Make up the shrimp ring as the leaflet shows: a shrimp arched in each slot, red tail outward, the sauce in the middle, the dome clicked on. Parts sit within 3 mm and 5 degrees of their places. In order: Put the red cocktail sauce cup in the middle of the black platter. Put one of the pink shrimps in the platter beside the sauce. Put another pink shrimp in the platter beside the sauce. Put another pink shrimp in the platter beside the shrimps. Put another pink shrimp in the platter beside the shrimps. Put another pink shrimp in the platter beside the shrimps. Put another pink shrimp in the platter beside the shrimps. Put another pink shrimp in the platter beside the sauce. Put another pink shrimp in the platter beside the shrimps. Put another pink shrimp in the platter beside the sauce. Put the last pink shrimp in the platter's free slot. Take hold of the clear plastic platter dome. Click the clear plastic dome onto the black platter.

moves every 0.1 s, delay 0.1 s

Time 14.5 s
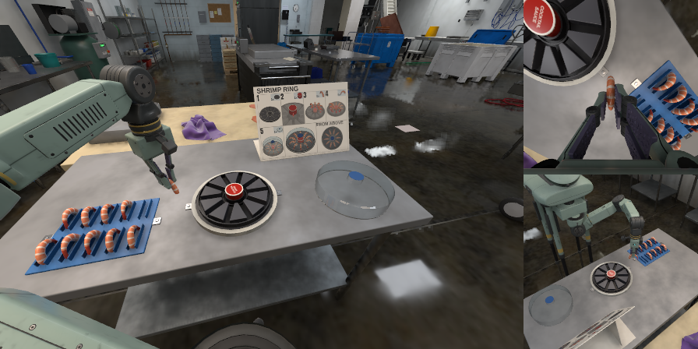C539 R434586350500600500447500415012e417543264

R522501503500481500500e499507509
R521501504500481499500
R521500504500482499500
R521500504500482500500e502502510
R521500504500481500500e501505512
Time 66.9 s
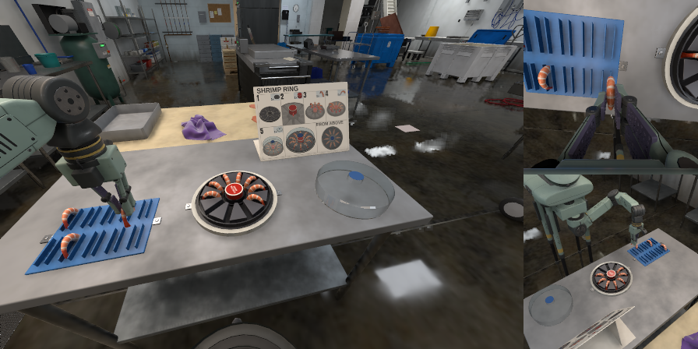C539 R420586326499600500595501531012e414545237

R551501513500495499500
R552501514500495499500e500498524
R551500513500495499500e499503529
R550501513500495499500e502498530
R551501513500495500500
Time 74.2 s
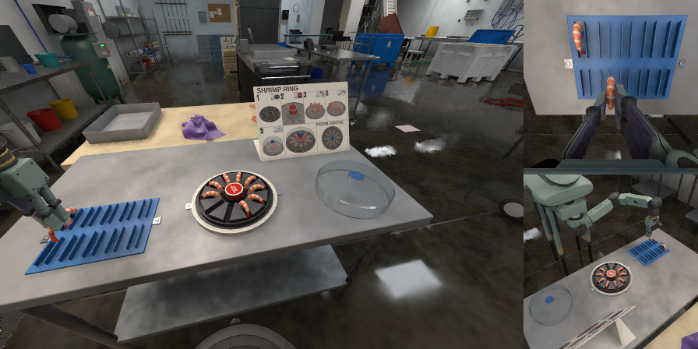C539 R383586316500600500598500520012e412551235

R551500513500505499500
R552501513500505499500
R552501514500505499500
R552501514500504499500
R551501513500504499500
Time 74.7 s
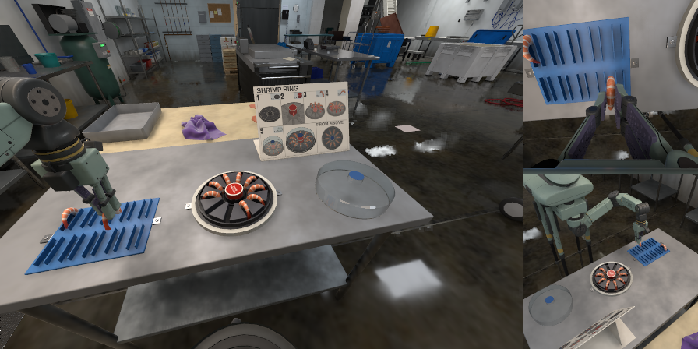C539 R411586324499600500599501511012e413548236

R552501513500505499500
R552501513500505499500
R553500514500505499500
R552500514500505499500
R552500514500505499500
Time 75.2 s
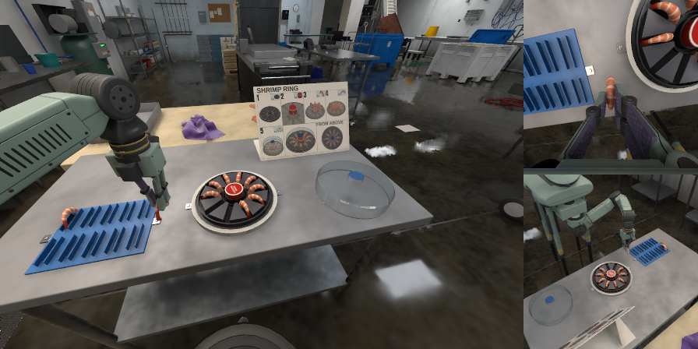C539 R438586331499600500600501502012e414544246

R551501513500504499500e503500533
R551501513500504500500e502506538
R550502513500505500500e506502538
R545510511500504499500
R535519509501503499500
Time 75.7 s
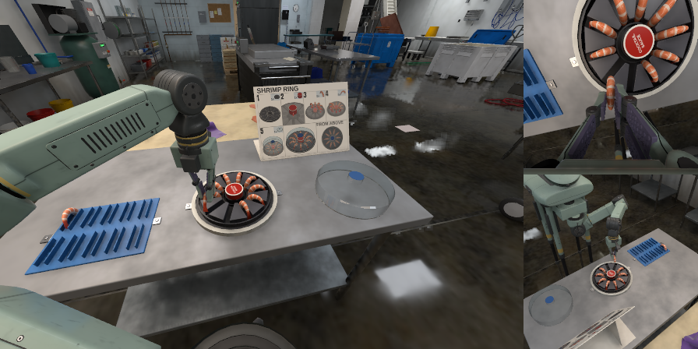C539 R466586338499600500600501494012e417542265

R519523506
R507522502
R500513500
hold
hold
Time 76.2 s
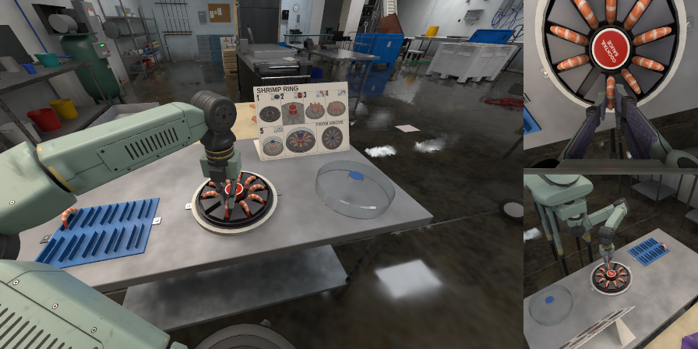C539 R476596341500600500600500491012e418545272

hold
R500507499
R499514499
R499516500
R500514500500499500512
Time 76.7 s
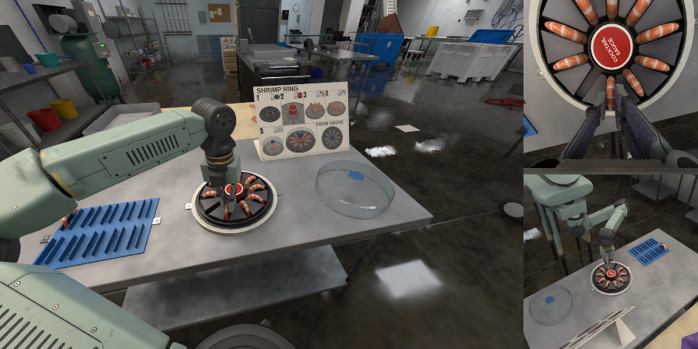C539 R475600341500600500600500491012e417546272

R501509500
R500504500500500500500
hold
hold
hold
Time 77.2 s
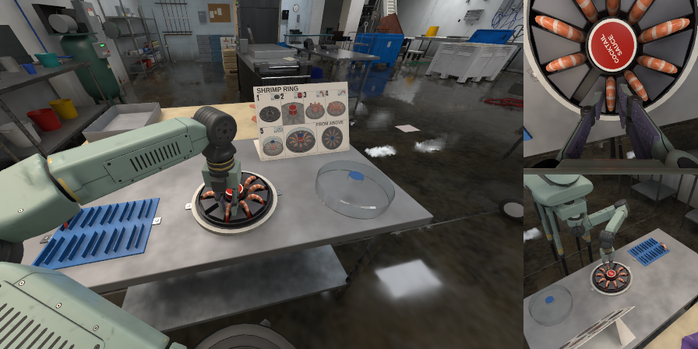C539 R475603341500600500600500492024e417547272

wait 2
R500485500
R497471500
R482469499500499500500
R465477499500497500500
R452488499500496500500
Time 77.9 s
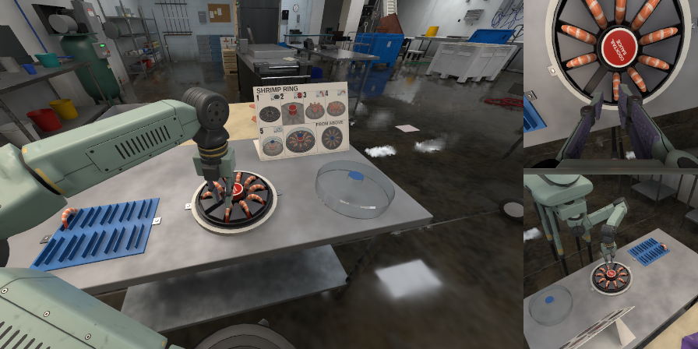C539 R470593340500600500600500493024e417544269

R447497499500496500500
R445501498499496500500
R445501498499496501500
R445500498500496501500
R445500498500496501500
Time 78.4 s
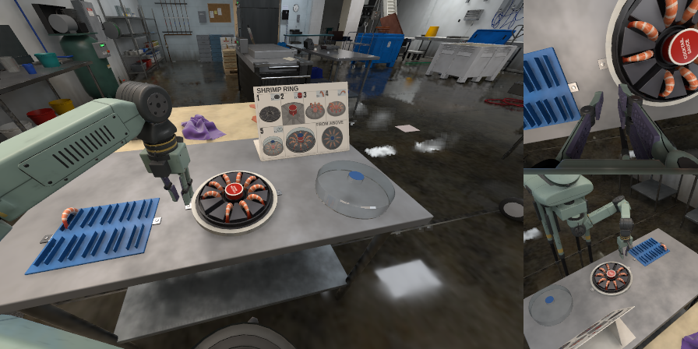C539 R442591339500600500600500500024e413548257

R446501499500496500500
R445501499500496501503
R445501498500496501500
R446501498500496501500
R446501499500496501500
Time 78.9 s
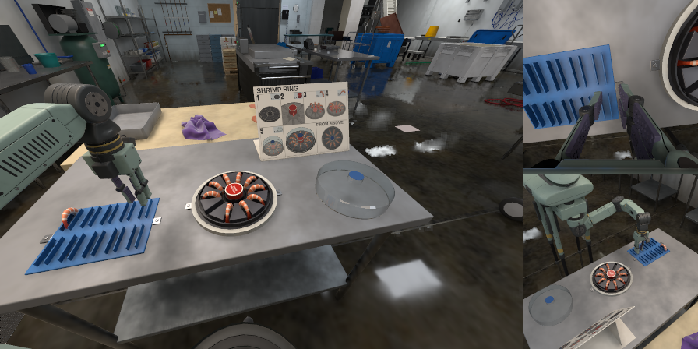C539 R412591338501600500600499508027e411552251

R446501499500496501500
R445500499500496501500
R446500499501496501500
R447500499501496501500
R446501500500496501500
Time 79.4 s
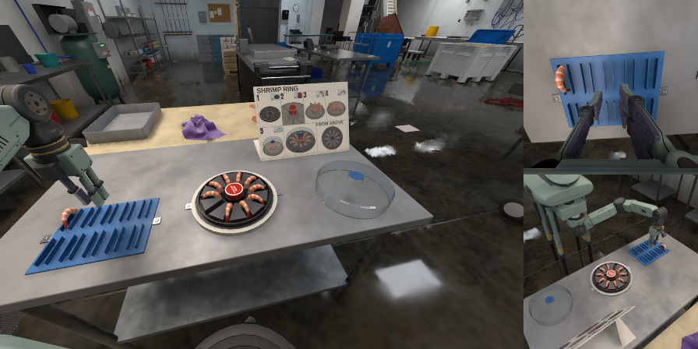C539 R383592337501600500599499516027e411554254

R448503500500496502500
R453506500500497502500
R468512500500498501500
R484517501
R495512502
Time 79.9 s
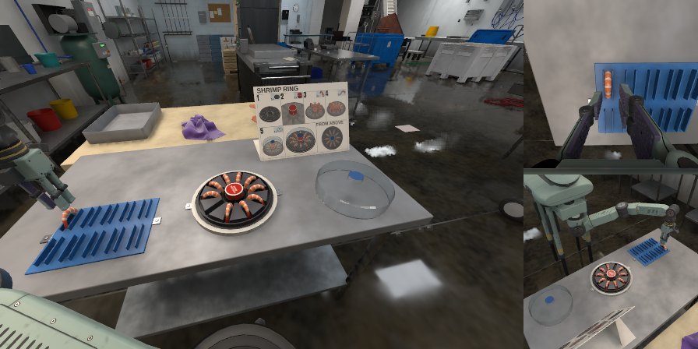C539 R360596336502600500598498521027e412557266

hold
hold
R500500500
R500502500500499501497
R500509500
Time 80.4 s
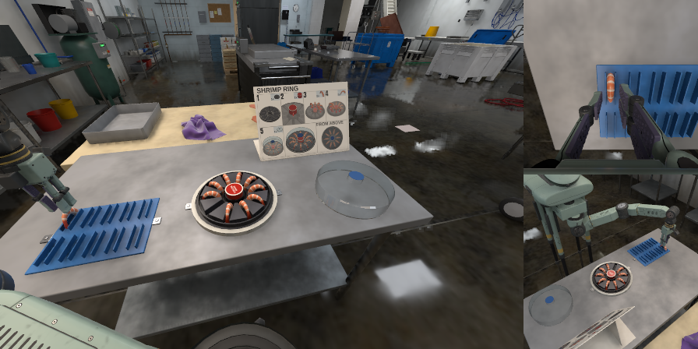C539 R359598336500600500598500521027e411558266

R500516500500500500495
R500516500
R500512500500500500485
R500506501
R500503500
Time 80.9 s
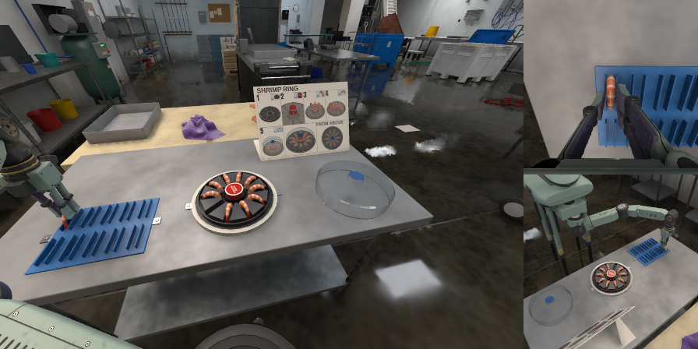C539 R359604336500600500598500522016e410561264

R500501500
hold
hold
R500486500
R501471500
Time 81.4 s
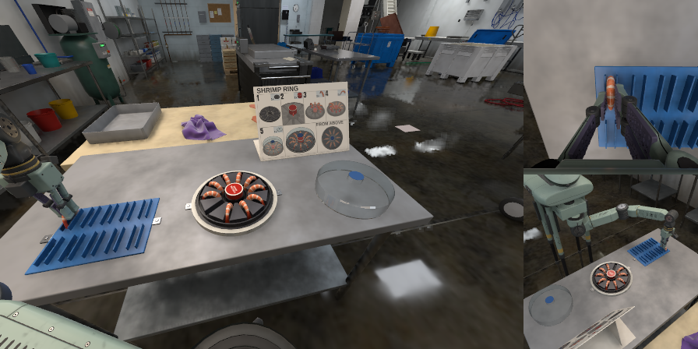C539 R359604336500600500598500522012e410561264

R506457501501502500500
R514456501500504500500
R531468502500508500500
R547486504500512500500
R553498504499513500500
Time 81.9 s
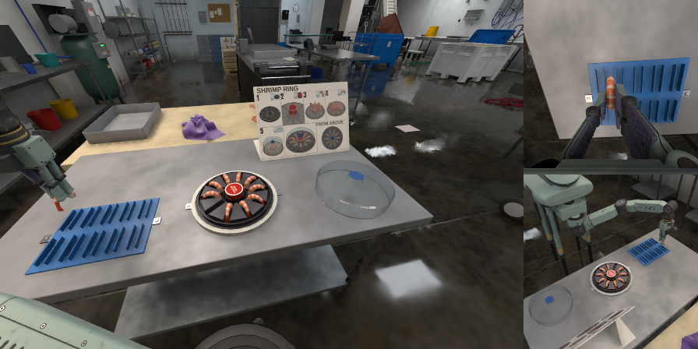C539 R369586337499600501599501513012e413552264

R554500504499514499500
R556501504500514498500
R555501504500514498500e498503491
R556501505500514499500e498504496
R554501504500514499500
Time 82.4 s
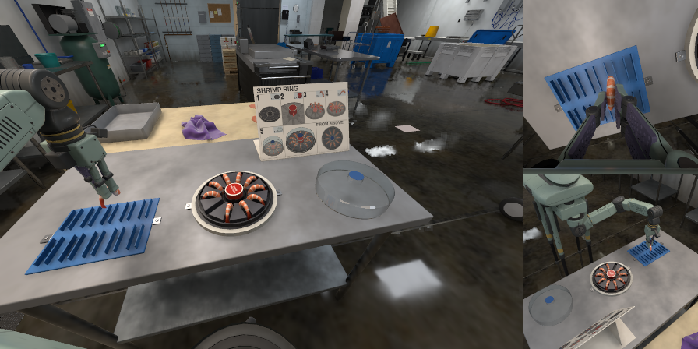C539 R398586340499600500599501487012e412551254

R556501504500514499500
R556501504499514499500
R556501505499514499500
R555501505500514499500
R556501505500514499500
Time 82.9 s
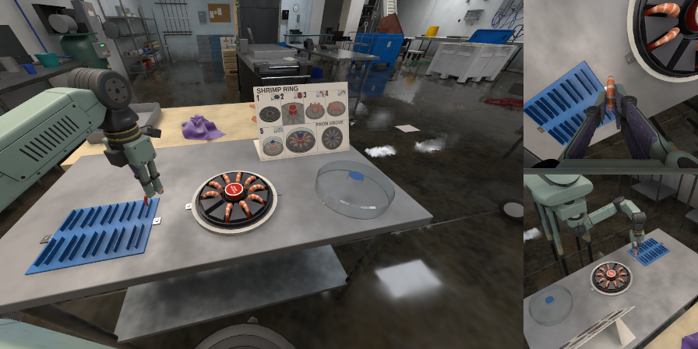C539 R428586342499600500592501462012e412551256

R555501505500514499500
R556501505500514499500
R554502504500514499500
R549509504500512499500
R540518503500510499500
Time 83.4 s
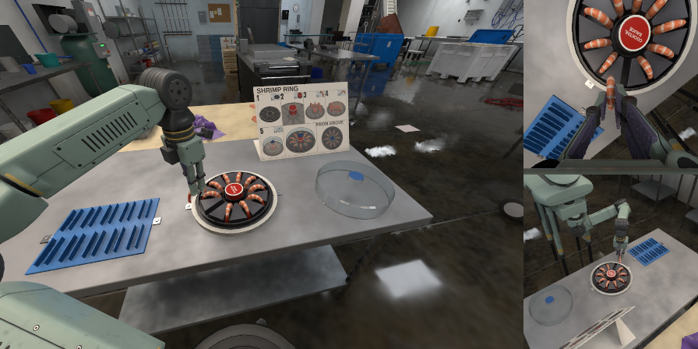C539 R457587345499600500580501440012e415549267

R522523502500506499500
R508522501
R501514500
hold
hold
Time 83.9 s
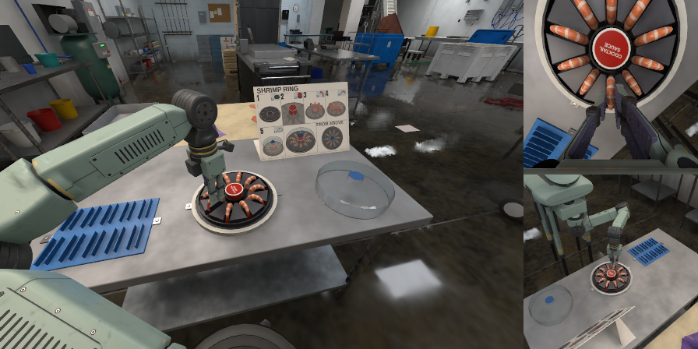C539 R465596345500600500575500434012e415552272

hold
hold
R499507500
R499514500500501500500
R499516500
R500514500500500500512
